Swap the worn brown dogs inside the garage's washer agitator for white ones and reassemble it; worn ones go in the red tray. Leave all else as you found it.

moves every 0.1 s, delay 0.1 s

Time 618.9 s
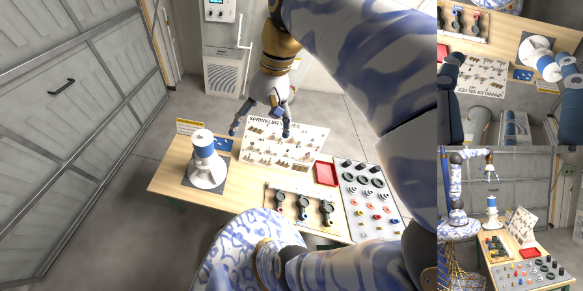C556 R528575319500600500415500553142t500418647i571541647m429541647e547530243

hold
R500503500
R500509500e500509500
R500518500e500518500
R500524500e500523500
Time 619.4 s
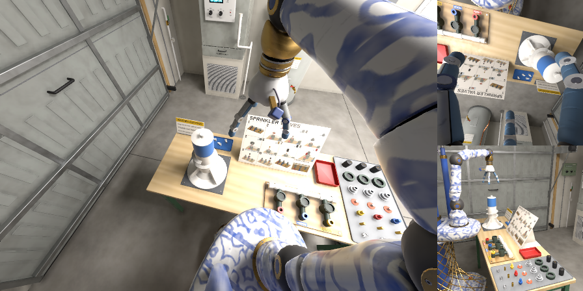C556 R528576319500600500415500553142t500418647i571541647m429541647e547529243

R500526500e500522499
R500523500e500522499
R500519500e500522500
R500513500e500521501
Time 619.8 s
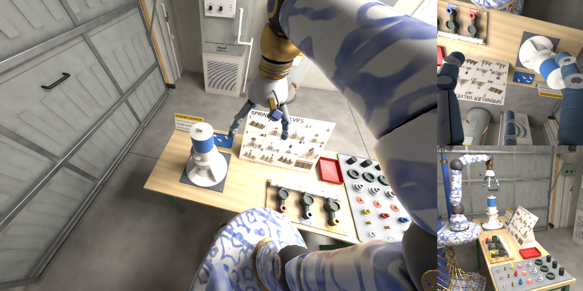C556 R528577319500600500415500553142t500418647i571541647m429541647e547530243

R500506500
hold
hold
hold
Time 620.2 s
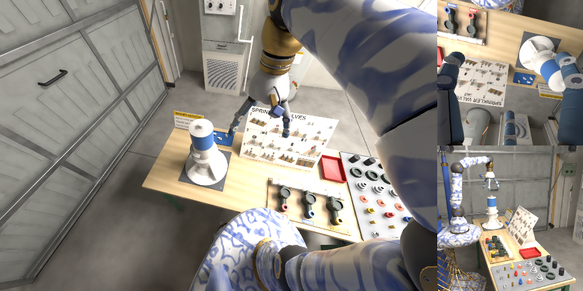C556 R528575320500600500415500553142t500418647i571541647m429541647e547530243

hold
B500500502
B500500512
B501499529
B502498546
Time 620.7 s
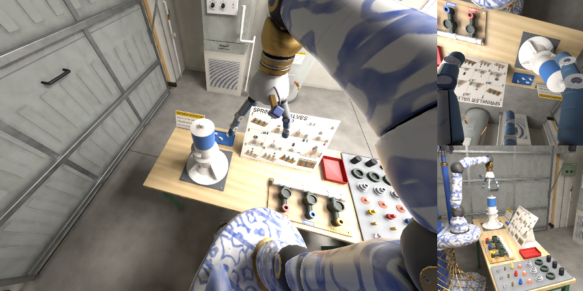C556 R528575320500600500415500553142t500418647i571541647m429541647e547530243

B502498559
B502498566
B502498567
B502498563
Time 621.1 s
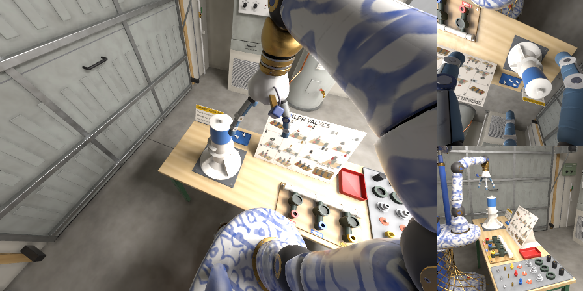C556 R528575319500600500415500553142t500418647i571541647m429541647e547530243

R501500500 B502498553
B501499538
B500500520
hold
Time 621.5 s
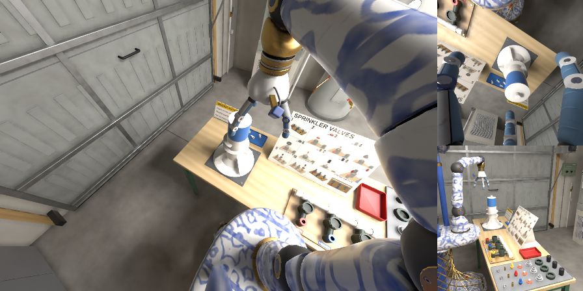C556 R528575320500600500415500553142t500418647i571541647m429541647e547530243

hold
hold
hold
R499501509t500501500i499500500m501500500
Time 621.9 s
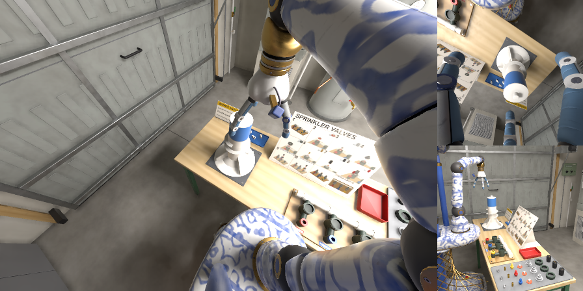C556 R528575320500600500415500553142t500418647i571541647m429541647e547530243

R498502520t500507500i494497500m506497500
R497503533t500512500i490494500m510494500
R496505541t500511500i490494500m510494500
R496508545t500509499i492495499m508495499
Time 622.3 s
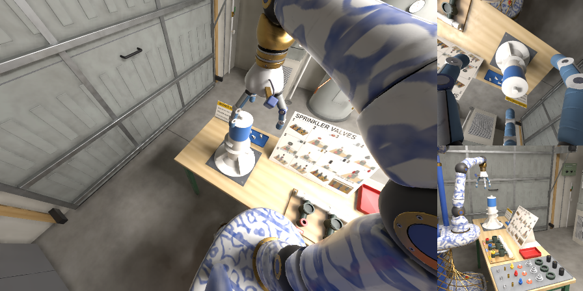C556 R527576331500600499415500553126t500429647i561536647m439536647e549532256

R496511547t500502501i494497501m506497501
R496514545t500519502i473484501m527484501
R496517542t500497500i499500500m501500500
R497520532t500499499i504502499m496502499
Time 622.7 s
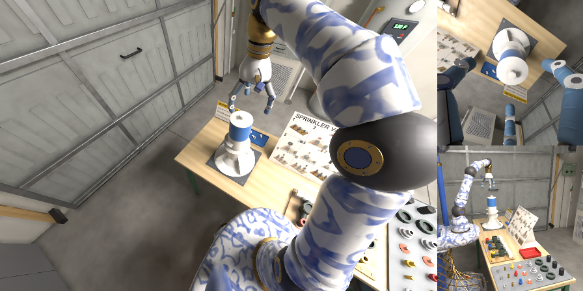C556 R525581348500600499415501553097t500440649i547527649m453527649e550538272

R498520520t500493498i512507498m488507498
R500512508i507504499m493504499
R500504502
hold
